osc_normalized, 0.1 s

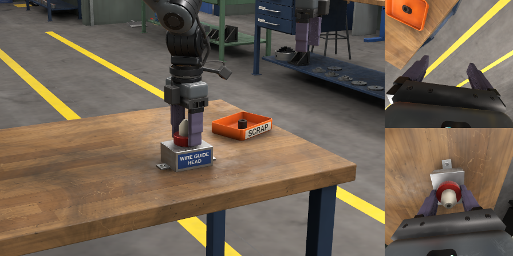R 329 -338 64, 0 0 -100, 87 -50 0, 55. L 453 98 203, 0 0 -100, 0 100 0, 94. Base. Camera 922 -1457 491, -44 85 -31, 89 46 0

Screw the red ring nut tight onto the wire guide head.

[0.000, 0.000, 0.000, 0.000, 0.000, -0.217, 0.03, 0.000, 0.000, 0.000, 0.000, 0.000, 0.000, -1.00, 0.000, 0.000, 0.000]
